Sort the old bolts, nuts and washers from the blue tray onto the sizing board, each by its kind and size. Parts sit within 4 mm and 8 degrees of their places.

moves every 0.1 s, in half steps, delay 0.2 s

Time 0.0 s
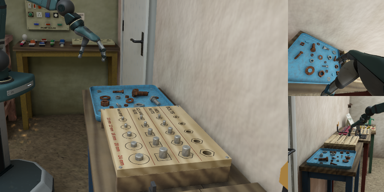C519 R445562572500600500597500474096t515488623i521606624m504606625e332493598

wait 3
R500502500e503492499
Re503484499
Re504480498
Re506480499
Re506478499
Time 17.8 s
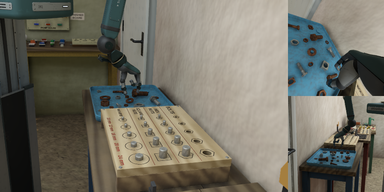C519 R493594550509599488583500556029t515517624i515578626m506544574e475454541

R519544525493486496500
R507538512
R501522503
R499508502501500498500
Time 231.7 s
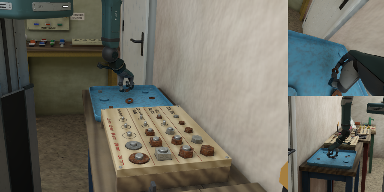C519 R485609593509599494563499578006t518531606i518561608m507544565e460469567

R505496482500504500500
R511492462500510500500
R519486440502516501500
R523484424502520501500
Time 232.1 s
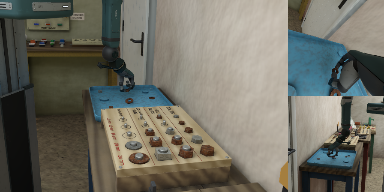C519 R485608591508599493565500576006t518531606i518561608m507544565e460468566

R529482411500522500500
R532480403500524500500
R532478399500528500500
R532478396500528500500
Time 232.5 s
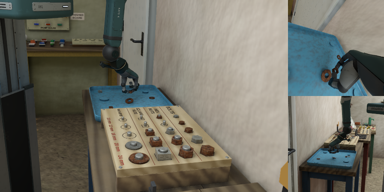C519 R490605574507600493575499566006t518531606i518561608m507544565e467465558

R532480396500528500500
R532480399500528500500
R533480397500530500500
R532480396501530498500
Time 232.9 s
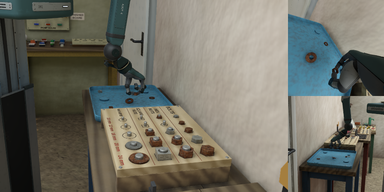C519 R497600553505600493587499549006t518531606i518561608m507544565e475460543

R532478396501530498500
R531480398500528500500
R532480396500528500500
R532482396500528500500
